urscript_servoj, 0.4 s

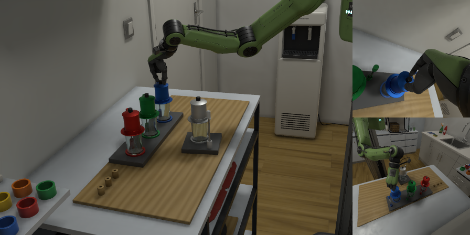R joints 26 40 81 -100 60, 499 -537 193, -11 -2 -99, 20 -98 0, 12, tips 15 27 124, 15 65 126, 6 44 66, -10 41 59. Torso joints 845. Base. Camera 1107 775 709, -41 -81 -42, -88 48 -6
servoj([0.4599, 0.6932, 1.4133, -1.7390, 1.0527])
rq_move(222)
set_thumb([0.015, 0.027, 0.124])
set_index([0.015, 0.065, 0.126])
set_middle([0.006, 0.044, 0.066])
set_ring([-0.010, 0.041, 0.059])
set_torso([0.845])
set_base([0.000, 0.000, 0.0000])

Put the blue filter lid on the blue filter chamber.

servoj([0.4656, 0.6956, 1.4174, -1.7499, 1.0519])
rq_move(215)
set_thumb([0.015, 0.026, 0.124])
set_index([0.015, 0.068, 0.126])
set_middle([0.006, 0.044, 0.072])
set_ring([-0.010, 0.040, 0.065])
set_base([0.000, 0.000, 0.0001])
